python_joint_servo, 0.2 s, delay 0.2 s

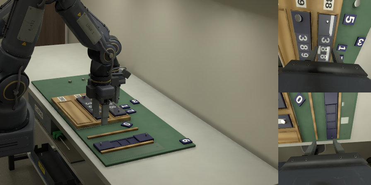R joints -12 17 -18 125 -24 39 13, 349 -248 105, 0 0 -100, 2 -100 0, 57. L joints -45 62 -31 84 13 48 107, 497 -11 49, 0 0 -100, 100 0 0, 48. Torso joints 470. Base. Camera -213 -1474 726, 46 81 -36, 88 -48 6
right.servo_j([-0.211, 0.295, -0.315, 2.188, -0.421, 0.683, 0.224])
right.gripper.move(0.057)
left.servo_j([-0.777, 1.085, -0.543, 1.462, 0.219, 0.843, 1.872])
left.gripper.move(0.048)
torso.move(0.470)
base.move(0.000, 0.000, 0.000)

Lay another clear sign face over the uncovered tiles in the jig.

left.servo_j([-0.776, 1.085, -0.542, 1.463, 0.220, 0.840, 1.871])
left.gripper.move(0.063)
